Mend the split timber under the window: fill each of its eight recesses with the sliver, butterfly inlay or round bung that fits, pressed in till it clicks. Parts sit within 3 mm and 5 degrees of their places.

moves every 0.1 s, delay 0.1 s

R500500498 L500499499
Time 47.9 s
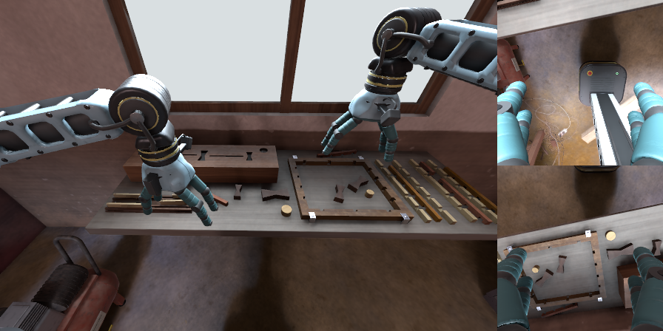C539 R564560343500600500402500521112t519434631i519566631m481566631r481434631e590519272 L465578314500600500598500479112t519566631i519434631m481434631r481566631e394536289 E512539

B501498501
B505493502
R501499499 B511486504
B517479506
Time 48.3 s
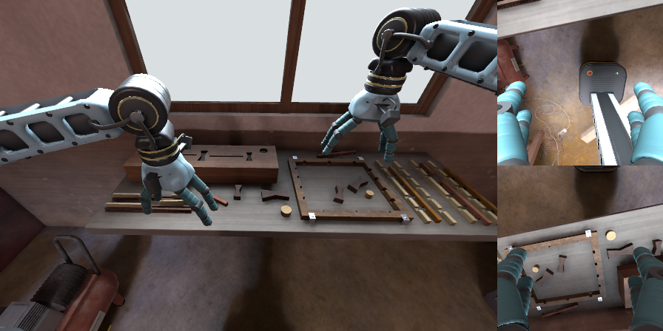C539 R564560343500600500402500521112t519434631i519566631m481566631r481434631e590519272 L465578314500600500598500479112t519566631i519434631m481434631r481566631e394536290 E512539

B523473508
B528467509
B532461511
B536456513
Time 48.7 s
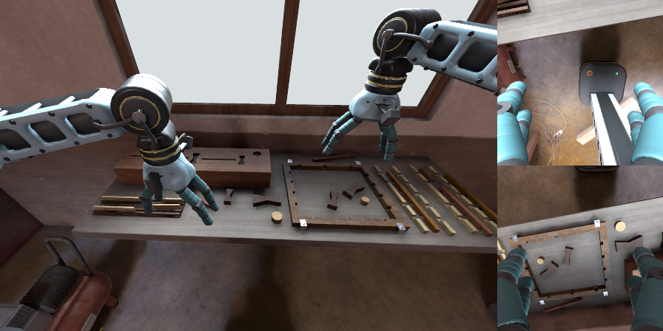C539 R564560343500600500402500521112t519434631i519566631m481566631r481434631e588519271 L465578315500600500598500479112t519566631i519434631m481434631r481566631e393535289 E512539

B540452514
B543449515
B545446516
L501500499 B546444517
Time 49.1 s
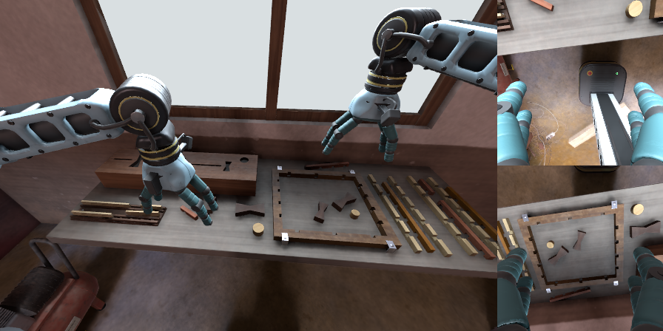C539 R564560343500600500402500521112t519434631i519566631m481566631r481434631e587519270 L465578314500600500598500479112t519566631i519434631m481434631r481566631e391536289 E512539

B547443517
B547444516
B546444516
B545446516
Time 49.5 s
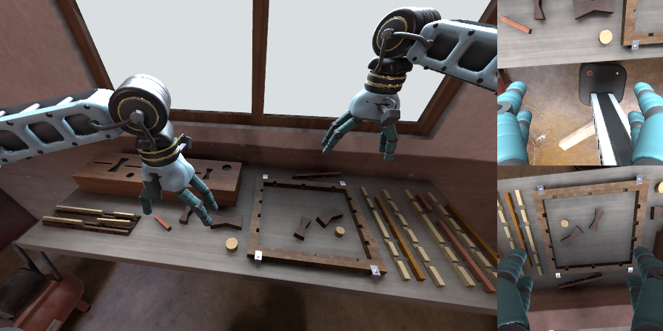C539 R564560343500600500402500521112t519434631i519566631m481566631r481434631e586519270 L465578314500600500598500479112t519566631i519434631m481434631r481566631e391536288 E512539

B543449515
B540452514
B536456513
B532461512
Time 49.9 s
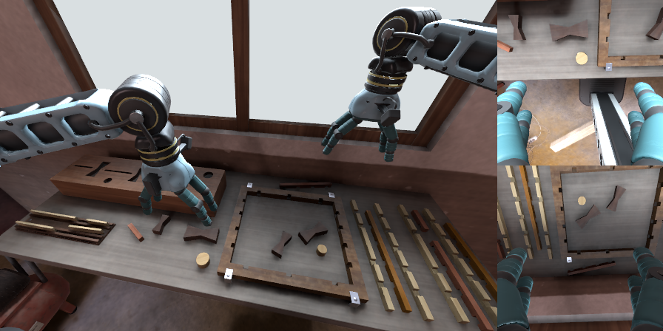C539 R563560343500600500402500521112t519434631i519566631m481566631r481434631e587519270 L465578314500600500598500479112t519566631i519434631m481434631r481566631e391536288 E512539

B527467510
B522473508
B517479506
B511486504
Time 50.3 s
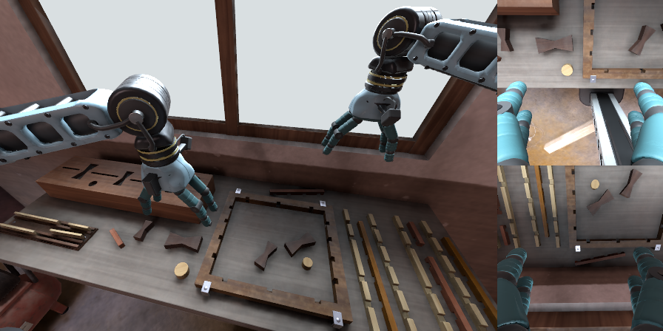C539 R563560343500600500402500521112t519434631i519566631m481566631r481434631e588519270 L465578314500600500598500479112t519566631i519434631m481434631r481566631e392536288 E512539

B506493502
hold
hold
hold
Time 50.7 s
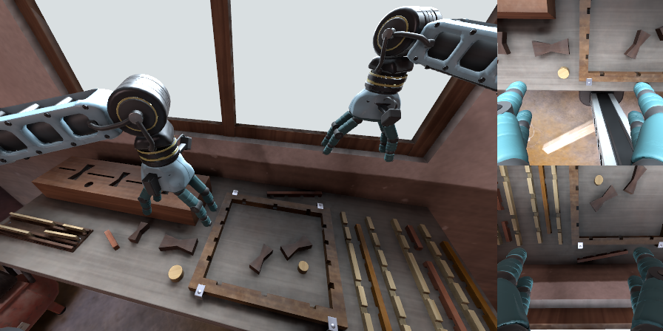C539 R563560343500600500402500521112t519434631i519566631m481566631r481434631e589518272 L465578314500600500598500479112t519566631i519434631m481434631r481566631e393536289 E512539

hold
hold
hold
hold
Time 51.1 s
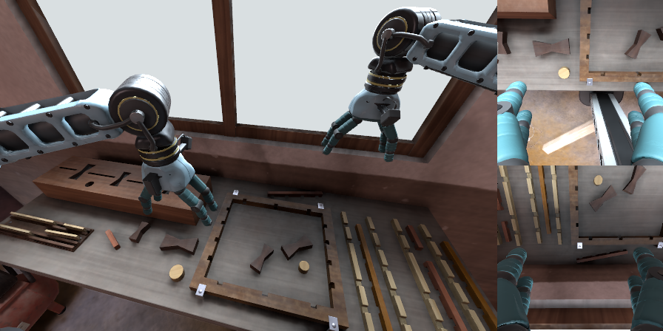C539 R564560343500600500402500521112t519434631i519566631m481566631r481434631e589519272 L465578314500600500598500479112t519566631i519434631m481434631r481566631e394536289 E512539

hold
R506504492500498500500t500508500i500492500m500492500r500508500 L508505500500503500500t500492500i500508500m500508500r500492500
R514510485500495500500t500512500i500488500m500488500r500512500 L518512502500506500500t500488500i500512500m500512500r500488500
R526517475500490500500t500511500i500489500m500489500r500511500 L533522504500511500500t500489500i500512500m500512500r500488500
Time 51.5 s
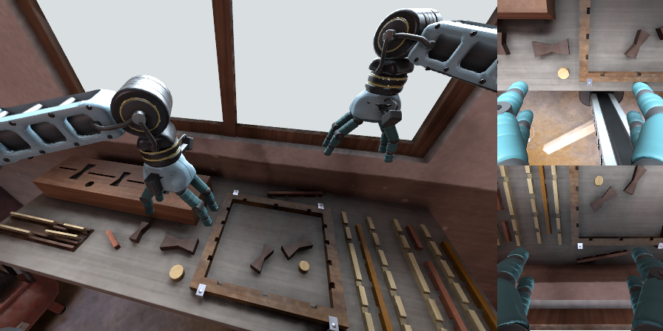C539 R565561342500600500402500520107t519439632i519562632m481562632r481438632e590519272 L466579314500600500597500478108t519562631i519438631m481438631r481562631e395536290 E512539

R535523468500487500500t500511499i500489499m500489499r500510499 L544528505500515500500t500489500i500511500m500511500r500489500
R541527462500485500500t500511500i500489500m500489500r500511500 L552534506501518500500t500489500i500511500m500511500r500489500
R542530458500484500500t500511500i500489500m500489500r500511500 L555536507501520500500t500489500i500511500m500511500r500489500
R543530457499483500500t500511500i500488500m500488500r500512500 L556538508501520499500t500489500i500511500m500511500r500489500e551503531
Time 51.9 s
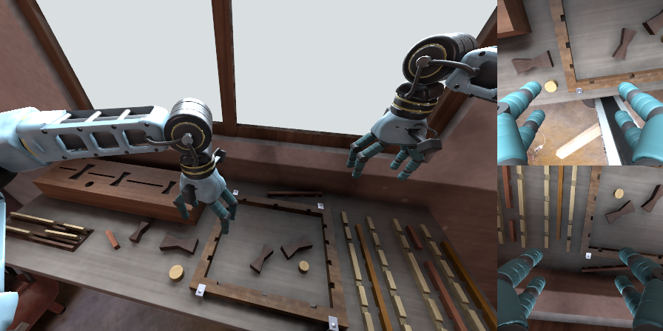C539 R576569331500600501400500505079t519453631i519548631m481548631r481452631e603521262 L480589317499600499592501461079t519547631i519452631m481452631r481548631e404535299 E512539

R543530457499483500500t500505500i500490500m500490500r500510500 L556538508501520499500t500497500i500505500m500505500r500495500
R543530457499483500500t500505500i500496500m500496500r500504500 L556538508501520499500t500487499i500520498m500520498r500480498
R543531457499483500500t500501500 L556538507501521499500t500497500i500505500m500505500r500495500
R542531457499483500500t500507499i500492499m500492499r500508499 L556538508501521498500t500485497i500521496m500521496r500479496
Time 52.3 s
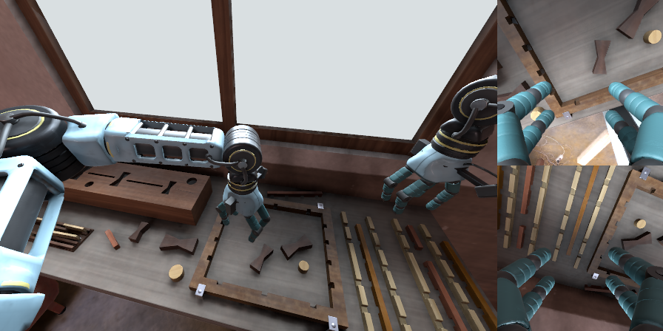C539 R590579317500600501401500485061t519462631i519539631m481539631r481461631e617529248 L500602320499600499580501440054t519535631i519466631m481466631r481534631e423537309 E512539

R542531457499483500500t500501500i500499500m500499500r500501500 L556538508501520498500t500504500i500494500m500494500r500506500
R542530457499483500500t500506499i500491499m500491499r500509499 L556538508501520498500
R542530457499483499500t500498500i500502500m500502500r500498500 L555538508501520499500i500489501m500489501r500511501
R543530457499483499500r500498500 L553537507501520499500
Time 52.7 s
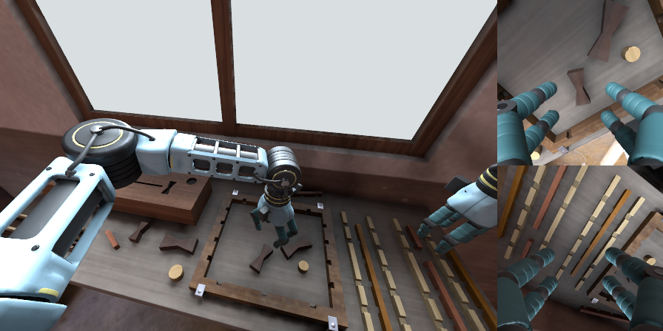C539 R605590303499600501406500465051t519466631i519533631m481533631r481466631e625540231 L519615323499600499564500423055t519536631i519465631m481465631r481535631e442544314 E512539

R542531458499483499500 L550535507501519499500
R540530459499483500500 L541528506501515499500
R538528462499484499500 L530521505501511499500
R531522468499487499500 L516511503
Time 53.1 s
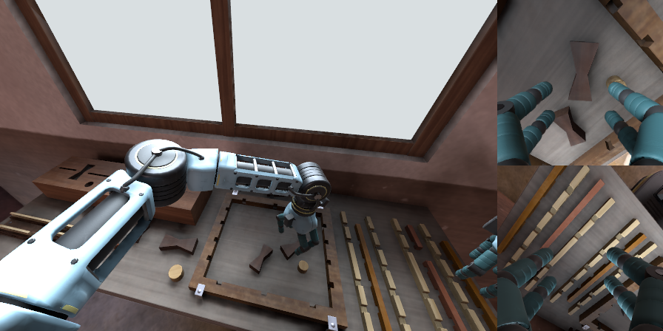C539 R619601289499600501416499446057t519463631i519537631m481537631r481463631e627553215 L535626325499600499546500411060t519538631i519462631m481462631r481538631e461553313 E512539

R523516476499491499500 L506505501501503498500
R512508486
R505503493500498499500
hold
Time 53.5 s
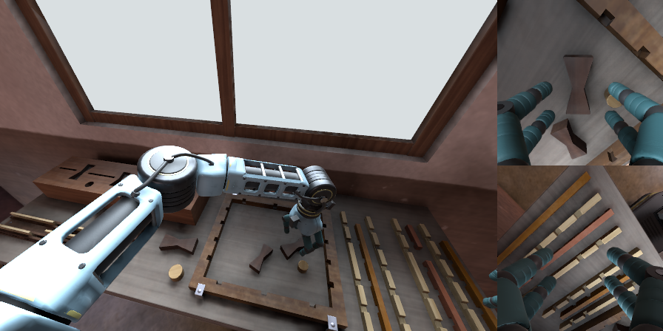C539 R627606282499600500422500438057t519463631i519537631m481537631r481463631e625560206 L538629326500600500543500410060t519538631i519462631m481462631r481538631e465555312 E512539

hold
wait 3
R498498499 L498499499
L497499499
hold
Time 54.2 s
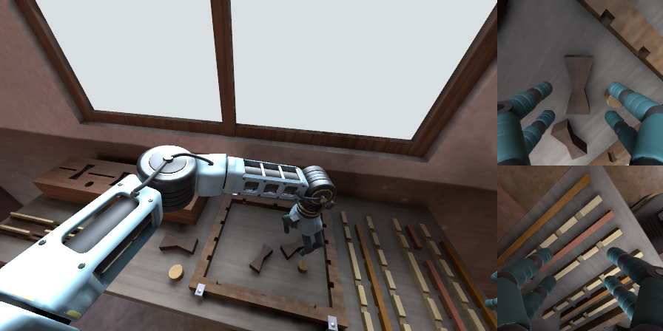C539 R627606281500600500422500438057t519463631i519537631m481537631r481463631e625560205 L538629326500600500543500410060t519538631i519462631m481462631r481538631e465555312 E512539

hold
L499499499
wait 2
L499508500t500495500i500505500m500505500r500495500
L499516501500501501500
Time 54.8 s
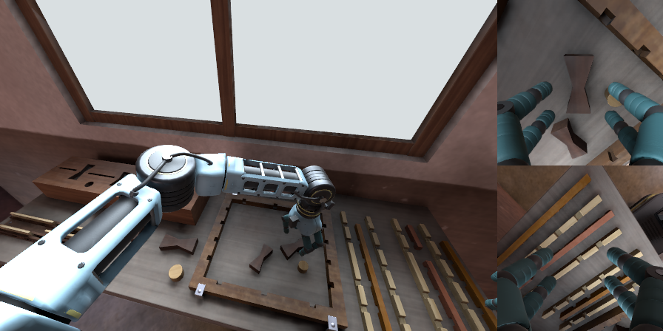C539 R627606281500600500422500438057t519463631i519537631m481537631r481463631e625560205 L538628326500600500543500410060t519538631i519462631m481462631r481538631e464555312 E512539

L499523501t500495500i500505500m500505500r500495500
L499523500t500495500i500505500m500505500r500495500
L499519500t500495500i500505500m500505500r500495500
L499513499t500495500i500505500m500505500r500495500
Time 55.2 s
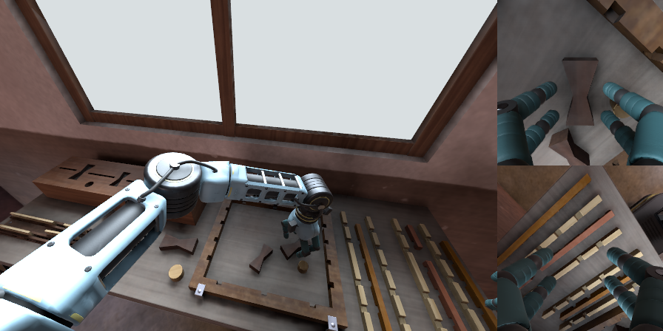C539 R627606281500600500422500438057t519463631i519537631m481537631r481463631e625560205 L538636326499600500542500409047t519531631i519468631m481468631r481532631e466559311 E512539

Lt500495500i500505500m500505500r500495500
L499502499t500495500i500505500m500505500r500495500
Lt500495500i500505500m500505500r500495500
L499500499t500495500i500505500m500505500r500495500
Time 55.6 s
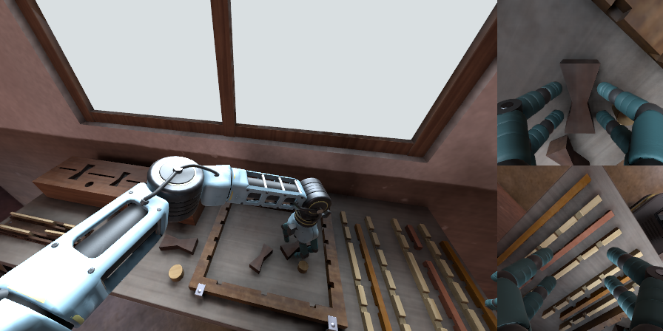C539 R627606281500600500422500438057t519463631i519537631m481537631r481463631e625560205 L538638326499600500542500409035t519525631i519474631m481474631r481526631e467560311 E512539

Lt500495500i500505500m500505500r500495500
Lt500495500i500505500m500505500r500495500
Lt500495500i500505500m500505500r500495500
Lt500497500i500502500m500505500r500495500
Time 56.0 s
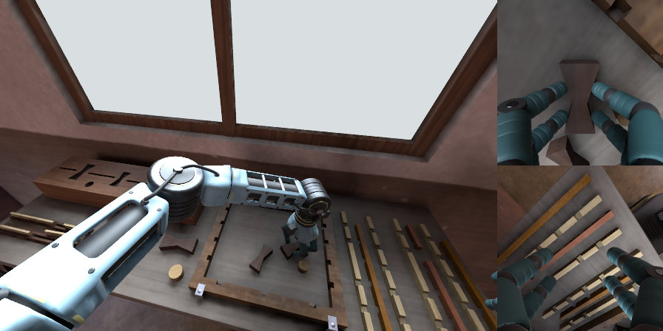C539 R627606281500600500422500438057t519463631i519537631m481537631r481463631e625560205 L538639326499600500542500409025t519520631i519479631m481479631r481521631e467560311 E512539

Lt500499499m500502499r500498499
L499498499t500495498i500509497m500508497r500493497
L499490499t500491497i500515495m500514495r500487495
L498479500500499500500t500489496i500518493m500517494r500484494
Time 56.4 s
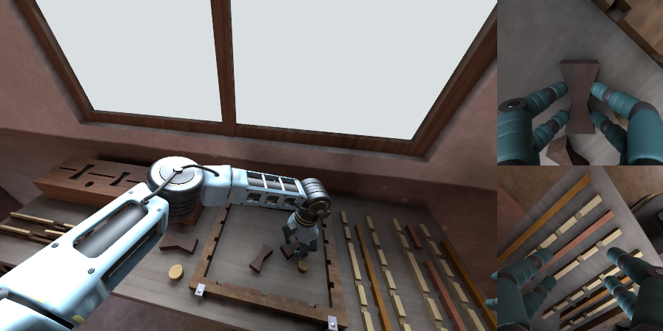C539 R627606281500600500422500438057t519463631i519537631m481537631r481463631e625560205 L538638326499600500542500409023t519519631i519480631m481480631r481519631e467560311 E512539

L491466502500497500500i500517494
L483459505500493500500m500515494
L468463510500487500500
L455472515500482500500e458478508
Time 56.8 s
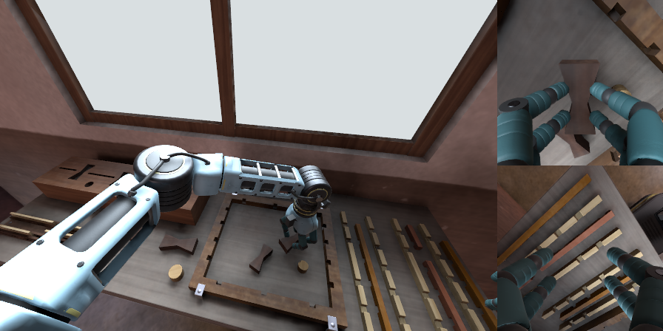C539 R627606281500600500422500438057t519463631i519537631m481537631r481463631e625560205 L535627327499600500546501411021t519518631i519480631m481481631r481519630e463555312 E512539

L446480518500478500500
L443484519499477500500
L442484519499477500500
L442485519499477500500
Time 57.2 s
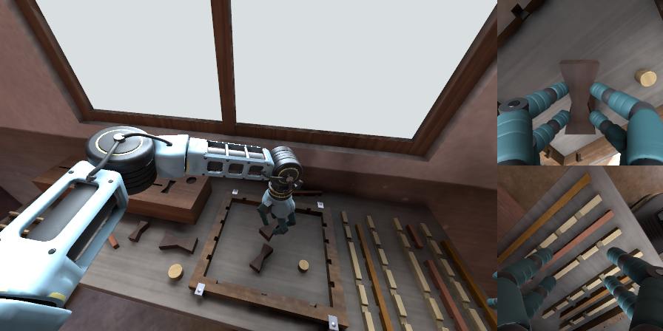C539 R627605281500600500422500438057t519463631i519537631m481537631r481463631e625560205 L518619334500600500567500426021t519518631i519480631m481481631r481519630e448547315 E512539

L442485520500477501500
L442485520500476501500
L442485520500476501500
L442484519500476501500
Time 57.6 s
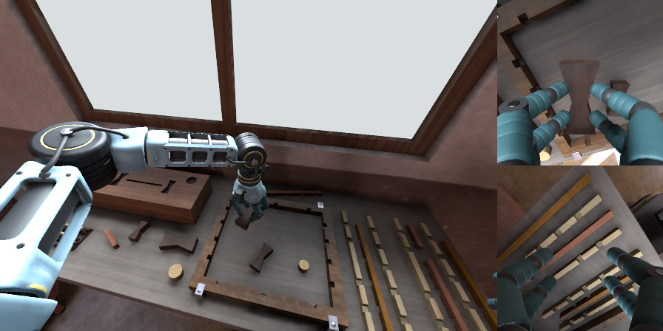C539 R627605281500600500422500438057t519463631i519537631m481537631r481463631e625560205 L499614341500600500584500446021t519518631i519480631m481481631r481519630e431545313 E512539

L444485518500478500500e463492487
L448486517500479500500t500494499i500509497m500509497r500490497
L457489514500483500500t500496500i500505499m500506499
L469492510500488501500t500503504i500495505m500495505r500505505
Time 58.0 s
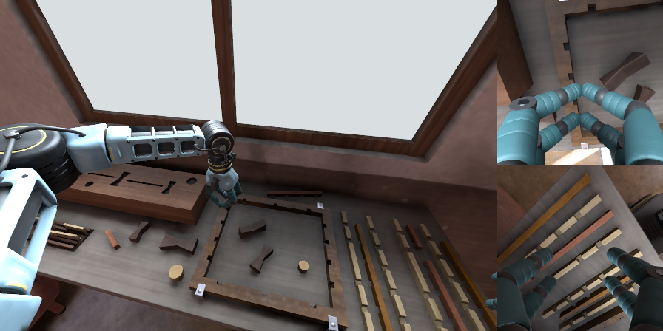C539 R627606281500600500422500438057t519463631i519537631m481537631r481463631e625560205 L481610347501600500596500470000t519508628i519495626m481493626r481506627e417543309 E512539

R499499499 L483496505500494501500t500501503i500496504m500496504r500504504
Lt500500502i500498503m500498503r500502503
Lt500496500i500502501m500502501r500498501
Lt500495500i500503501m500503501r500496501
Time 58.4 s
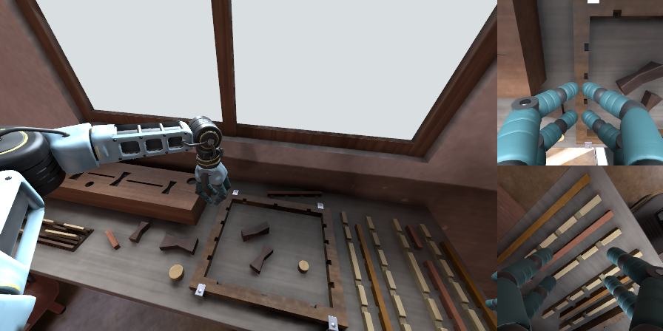C539 R627606281500600500422500438057t519463631i519537631m481537631r481463631e625560205 L475609349500600500598500478001t519509631i519491630m481490631r481510631e412543306 E512539

L501501499500502500500t500514500i500486500m500487500r500513500
L504503498500505500500t500527500i500474500m500474500r500526500
L509506497500509500500t500527500i500471500m500472500r500529500
L514509495500514500500t500519500
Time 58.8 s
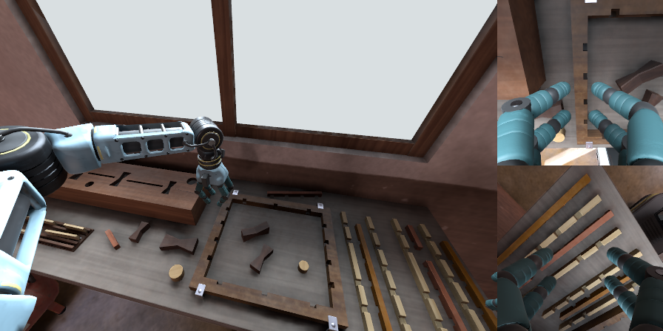C539 R627606281500600500422500438057t519463631i519537631m481537631r481463631e625560205 L476609349500600500597500475032t519525632i519477631m481476631r481523632e413543307 E512539

L518511494500518499500
L521513493500520499500
L522514493500521499500
L523515493500522500500
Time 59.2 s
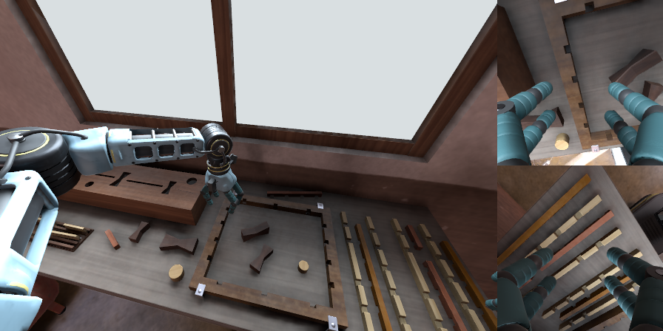C539 R627606281500600500422500438057t519463631i519537631m481537631r481463631e625560205 L482613347500600500589500455060t519538632i519462631m481463631r481538631e416544309 E512539

L523515494500522500500
L522515494500522500500
L522514494500522499500
L522514493501522499500
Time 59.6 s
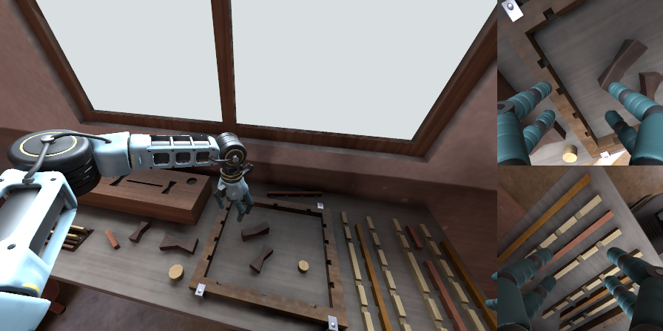C539 R627606281500600500422500438057t519463631i519537631m481537631r481463631e625560205 L489618346499600500577500436060t519538631i519462631m481462631r481538631e423547311 E512539

L522514493501522499500
L522515493501522500500
L522514494500521500500
L521513494500520500500
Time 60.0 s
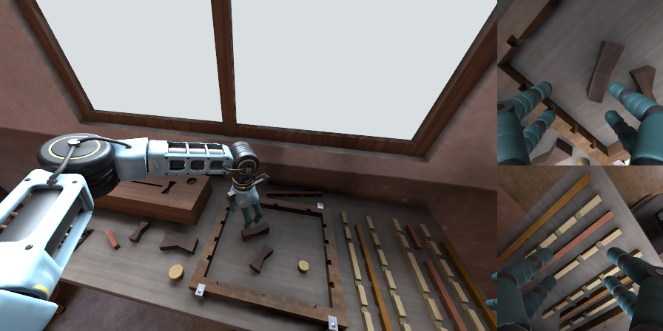C539 R627606281500600500422500438057t519463631i519537631m481537631r481463631e625560205 L498624343500600500554500416060t519538631i519462631m481462631r481538631e429550313 E512539

L518511495500517499500
L513509496500514499500
L508506497500509499500
hold
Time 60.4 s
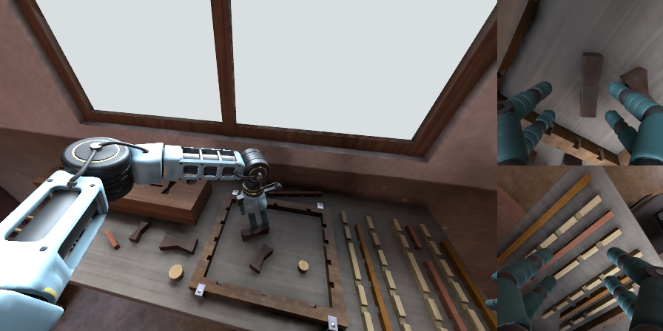C539 R627606281500600500422500438057t519463631i519537631m481537631r481463631e625560205 L504628342500600500537500407060t519538631i519462631m481462631r481538631e435552315 E512539

hold
hold
hold
L499508499
L499517499e506506502
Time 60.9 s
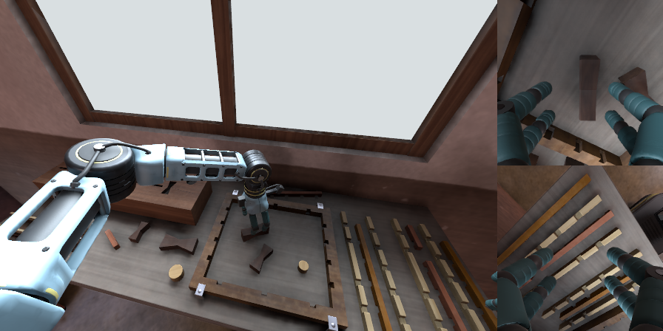C539 R627606281500600500422500438057t519463631i519537631m481537631r481463631e625560205 L505628342500600500535500406060t519538631i519462631m481462631r481538631e436553315 E512539

L499526499
L498527501
L497519504501500500500
L496506507
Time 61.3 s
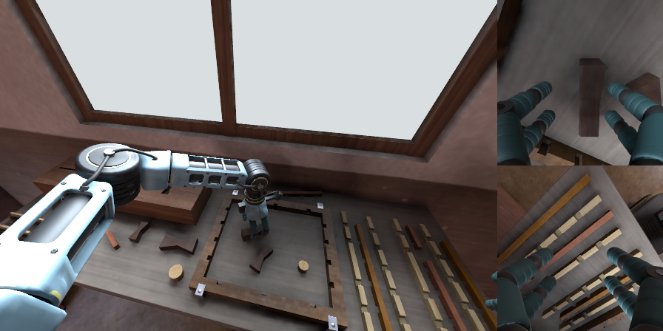C539 R627606281500600500422500438057t519463631i519537631m481537631r481463631e625560205 L505637342500600500535500406060t519538631i519462631m481462631r481538631e437556315 E512539

L496497507
L496493507500500500500
L496492508
L495493509
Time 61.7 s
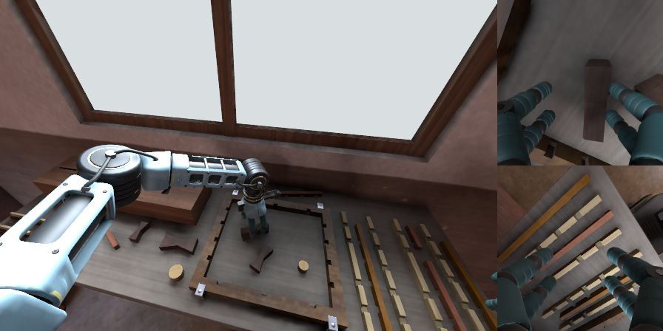C539 R627606281500600500422500438057t519463631i519537631m481537631r481463631e625560205 L504636345500600500535500406060t519538631i519462631m481462631r481538631e438557315 E512539

L495494510
L495494509
L497491505
L498487501
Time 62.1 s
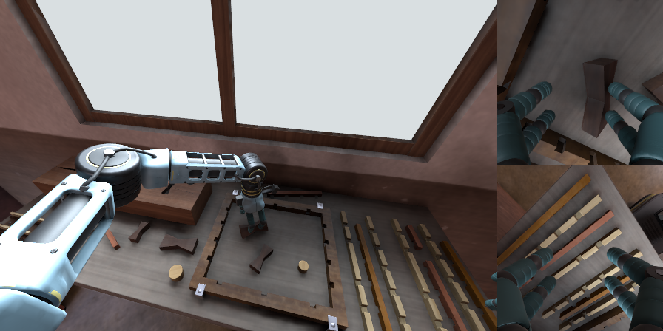C539 R627606281500600500422500438057t519463631i519537631m481537631r481463631e625560205 L503634348500600500534500406060t519538631i519462631m481462631r481538631e438556315 E512539

L500484495
L501484492
L501488493
hold
